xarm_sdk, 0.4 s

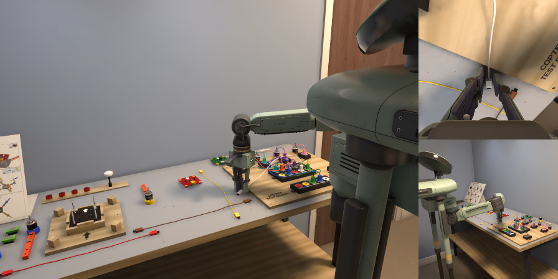R 687 43 23, 0 0 -100, -92 -39 0, 19. Base. Camera -172 513 539, 88 -35 -31, -39 -92 -5
arm.set_servo_cartesian([686.7, 43.2, 22.7, 179.8, 0.2, -67.2])
arm.set_gripper_position(136)
base.move(0.0, 0.0, 0.0)

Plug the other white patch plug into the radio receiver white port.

arm.set_servo_cartesian([687.1, 44.0, 18.8, 179.9, 0.2, -67.2])
